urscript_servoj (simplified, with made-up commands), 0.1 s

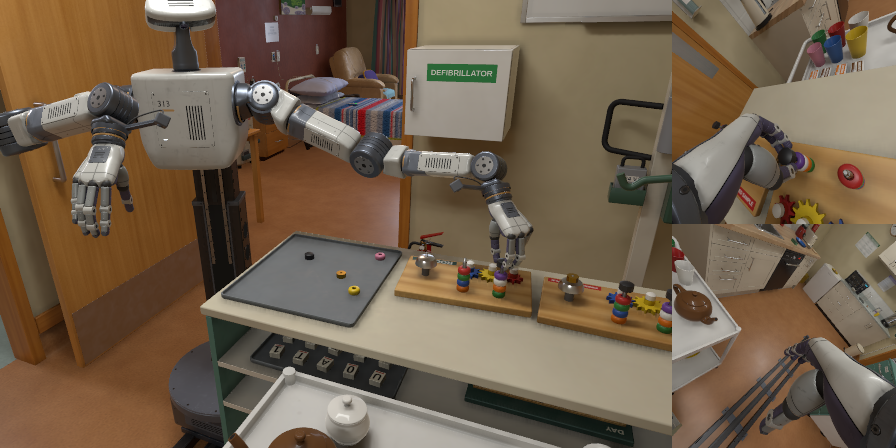R joints 88 13 -76 86 -128 90 -112, 625 20 298, 0 0 -100, 100 0 0, 96, tips 15 -12 123, 21 106 124, 4 106 125, -13 107 122, -28 104 102. L joints 34 60 23 33 48 -65 -38, 451 820 115, 1 -1 -100, -92 -39 0, 20, tips 16 -29 124, 24 -65 126, 6 -64 125, -10 -43 56, -22 -42 51. Torso joints 765. Base. Camera 1474 485 640, -92 -5 -39, -4 100 -2
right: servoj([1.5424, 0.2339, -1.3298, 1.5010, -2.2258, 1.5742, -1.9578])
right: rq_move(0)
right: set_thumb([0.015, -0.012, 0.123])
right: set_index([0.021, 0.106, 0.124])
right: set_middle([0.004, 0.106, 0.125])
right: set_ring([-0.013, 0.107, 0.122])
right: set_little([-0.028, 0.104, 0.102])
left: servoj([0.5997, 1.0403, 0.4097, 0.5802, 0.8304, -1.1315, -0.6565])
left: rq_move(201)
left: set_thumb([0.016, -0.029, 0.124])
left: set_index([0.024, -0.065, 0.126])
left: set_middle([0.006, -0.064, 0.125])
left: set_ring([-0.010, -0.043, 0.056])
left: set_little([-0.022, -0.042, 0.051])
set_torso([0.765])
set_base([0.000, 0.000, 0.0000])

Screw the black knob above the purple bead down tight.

right: servoj([1.5427, 0.2342, -1.3296, 1.5029, -2.2258, 1.5751, -1.9566])
left: servoj([0.5608, 1.0339, 0.4227, 0.6280, 0.8102, -1.1257, -0.5780])
left: rq_move(241)
left: set_thumb([0.016, -0.034, 0.123])
left: set_index([0.023, -0.062, 0.125])
left: set_middle([0.006, -0.062, 0.125])
left: set_ring([-0.011, -0.043, 0.056])
left: set_little([-0.021, -0.042, 0.051])
set_base([0.000, 0.000, -0.0001])
